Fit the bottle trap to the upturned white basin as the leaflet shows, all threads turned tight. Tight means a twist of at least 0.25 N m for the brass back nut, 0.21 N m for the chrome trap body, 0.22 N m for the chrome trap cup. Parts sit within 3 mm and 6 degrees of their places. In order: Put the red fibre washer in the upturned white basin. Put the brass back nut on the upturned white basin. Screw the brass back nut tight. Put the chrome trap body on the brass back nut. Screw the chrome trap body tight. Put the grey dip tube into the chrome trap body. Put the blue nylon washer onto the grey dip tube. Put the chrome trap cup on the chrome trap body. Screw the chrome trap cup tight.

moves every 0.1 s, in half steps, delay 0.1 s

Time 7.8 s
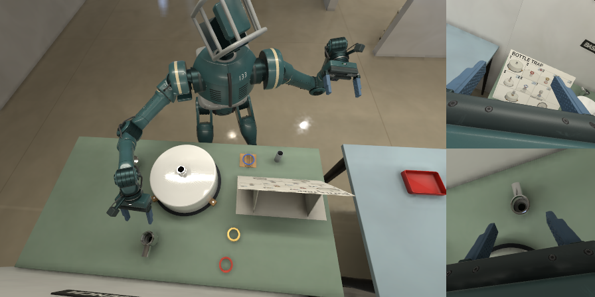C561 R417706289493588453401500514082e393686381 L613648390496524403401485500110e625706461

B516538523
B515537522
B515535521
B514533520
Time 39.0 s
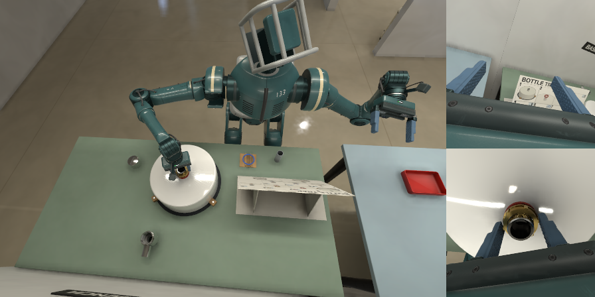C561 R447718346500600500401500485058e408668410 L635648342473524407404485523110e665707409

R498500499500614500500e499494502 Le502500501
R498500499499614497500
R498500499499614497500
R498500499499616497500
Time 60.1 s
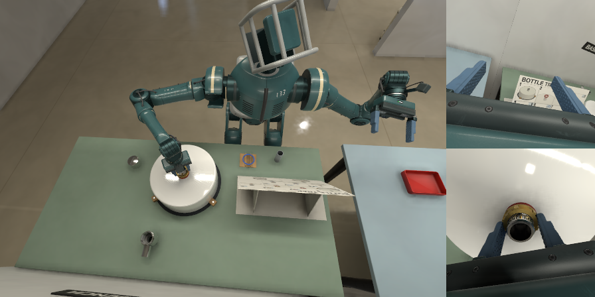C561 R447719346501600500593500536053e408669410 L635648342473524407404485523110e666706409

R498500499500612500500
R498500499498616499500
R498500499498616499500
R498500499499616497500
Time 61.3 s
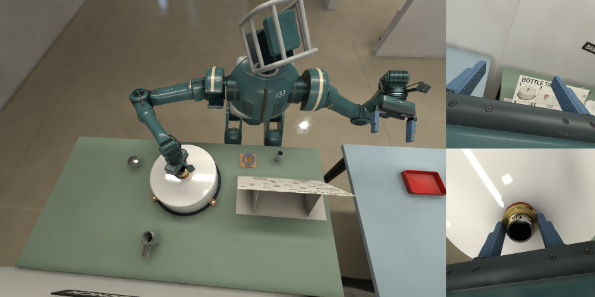C561 R447719346500600500452500412053e408668410 L635648342473524407404485524110e666706409

R498500499498616499500
R498500499498614499500
R498500499501616498500e500494500 Le500498500
R498500499501616498500
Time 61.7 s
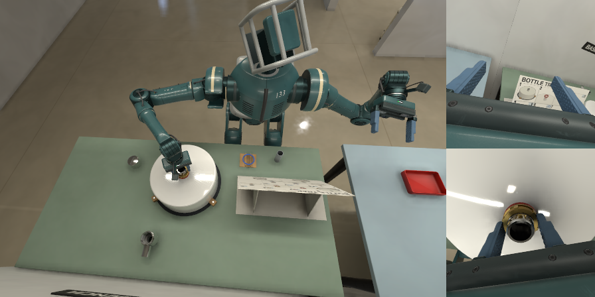C561 R447719346500600499403500475053e408669410 L635648342473524407404485523110e666706409

R498500499501616498500
R498500499498614499500
R498500499498614499500
R498500499499616497500
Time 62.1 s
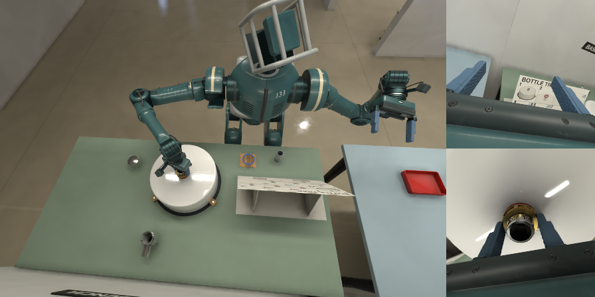C561 R447719346500600500416500554053e408668410 L635648342473524407404485523110e666706409

R498500499499616497500
R498500499498612499500
R498500499498590499500e499494502
R498500499498566499500
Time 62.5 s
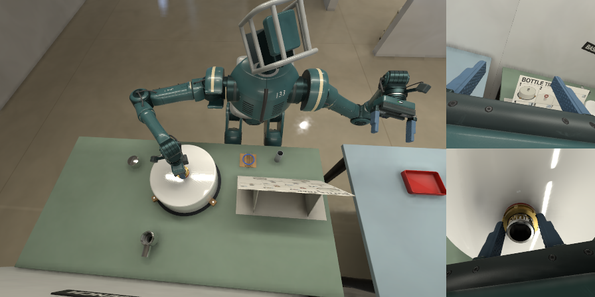C561 R447719346500600500481500598053e408669410 L635648342473524407404485523110e666706409

R498500499498548499500
R498500499500538500500
R498500499500530500500
R498500499499522502500
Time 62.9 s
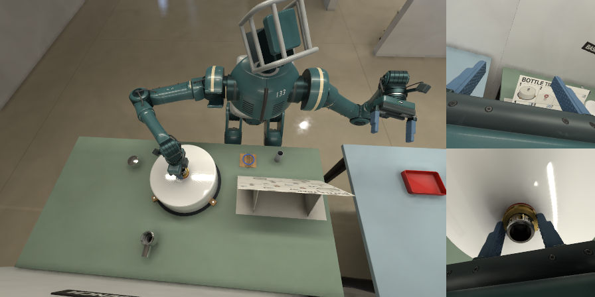C561 R447719346501600500514500599053e408668410 L635648342473524407404485523110e665707409

hold
R498500499500506500500
hold
hold
R498500499500502500524
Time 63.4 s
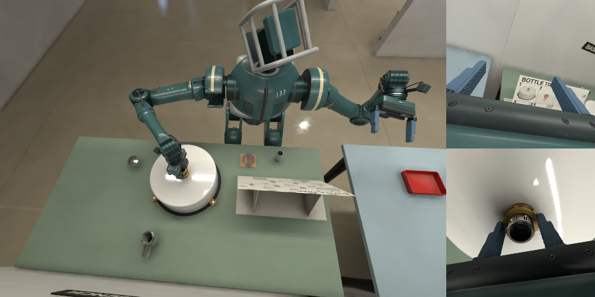C561 R447719346500600500520500598053e408668410 L635648342473524407404485524110e665706409

hold
R500500500500502500500
hold
hold
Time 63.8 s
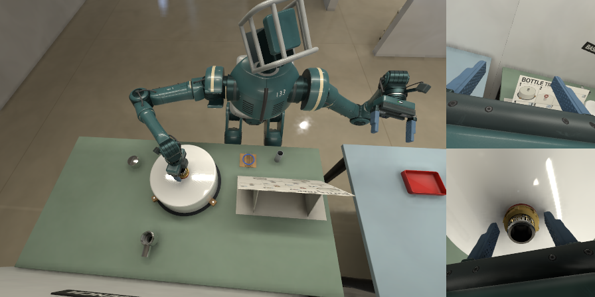C561 R447719346500600500521500598077e408668410 L635648342473524407404485524110e665706409

hold
R502498501
R502486501
R500470500500500500505
R496446498500498500500
R488434493500492500500
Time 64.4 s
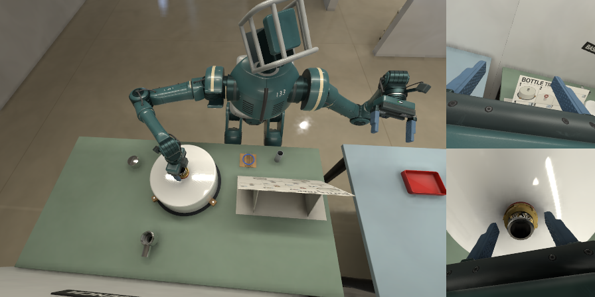C561 R447716346500600500521500598079e408668410 L635648342473524407404485523110e665706409

R464446473500476500500
R438472453500458500500
R420492438500448500500
R416500437501444503500e508492471 Le502500501
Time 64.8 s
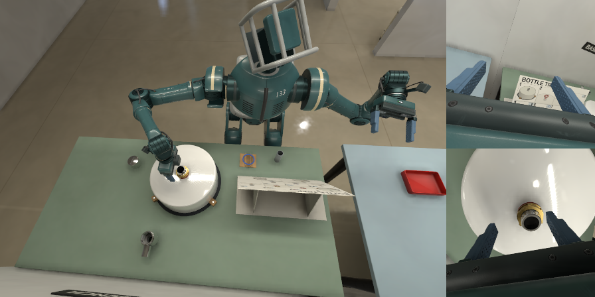C561 R440706341501600500505500600082e409666408 L635648342473524407404485523110e665706409

R416504437499444502500
R417506439499444502500
R419518440499446502500
R421526441499448502500
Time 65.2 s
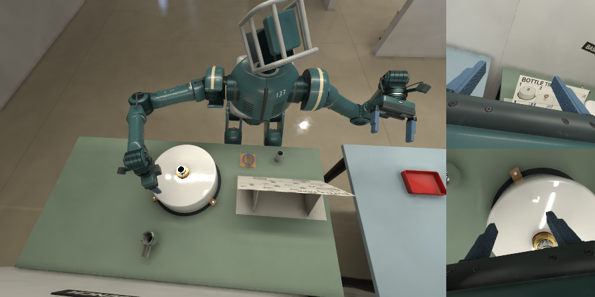C561 R423706328501600500465500594082e411665400 L635648342473524407404485524110e666706409

R421536441499448502500
R425542443499450502500
R434542451498456504500
R445538461498464504500
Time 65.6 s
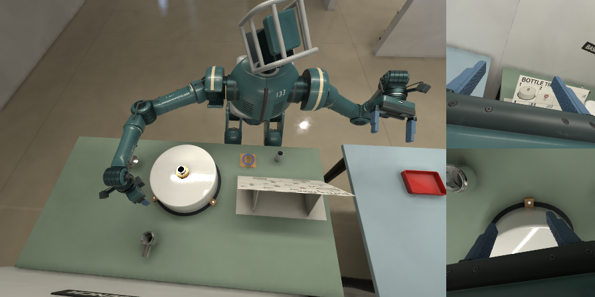C561 R407713315501600501434500575082e416666389 L635648342473524407404485523110e666706409

R460528471499474502500
R476518481499484502500
R489510491
R497504497
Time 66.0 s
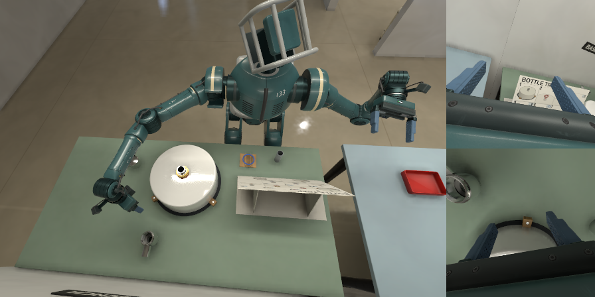C561 R399719309501600500420500560082e421667380 L635648342473524407404485523110e666706409

hold
hold
B499499501
B497496505
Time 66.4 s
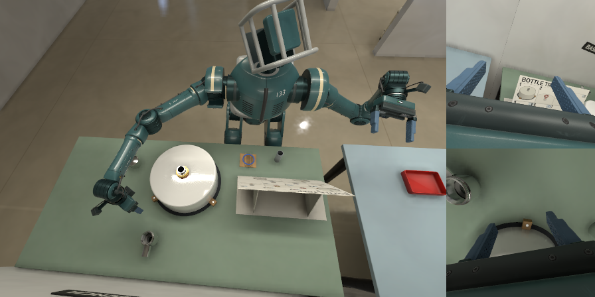C561 R398719309500600500420500560082e421668380 L635648342473524407404485523110e666706409

B495491510
B493486516
B490482521
B488478526
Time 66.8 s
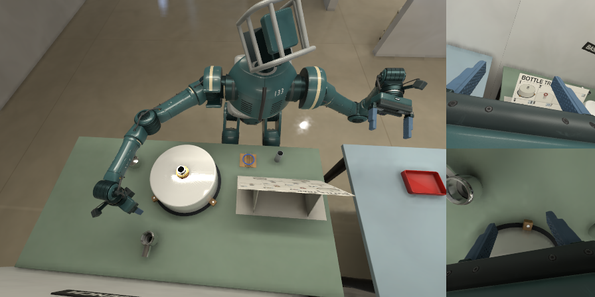C561 R399719307500600500418500558082e420668379 L634648347476524406403485521110e663706414

B486474530
B484470533
B482468536
B481465540
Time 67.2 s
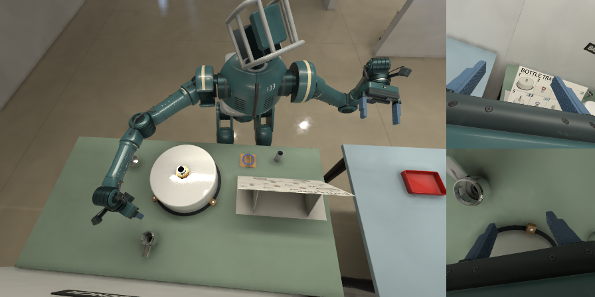C561 R400719302500600500414500550082e414668375 L631648361484524404402485513110e654706431

B480463543
B479461545
B479460546
B479459546
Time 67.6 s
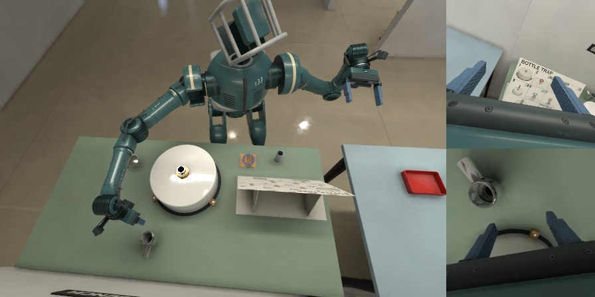C561 R402719294500600500408500540082e408668369 L624648381495524403401485501110e639706454

B479460545
B479461544
B480462543
B481464541
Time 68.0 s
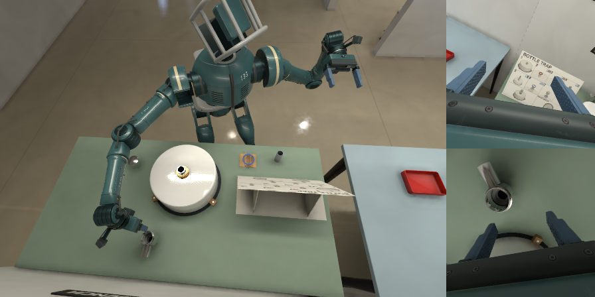C561 R405719287500600500404500527082e401668362 L614648403508524403402485488110e619706476

B482467538
B484470535
B486473531
B488477526
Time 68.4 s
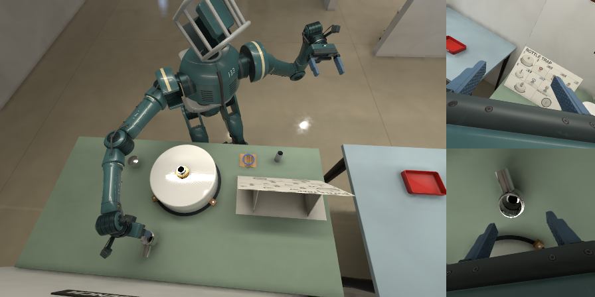C561 R409719281500600500401500516082e396668355 L603648419519524405404485477110e600706493

B489481521
B492486516
B494491511
B497495506
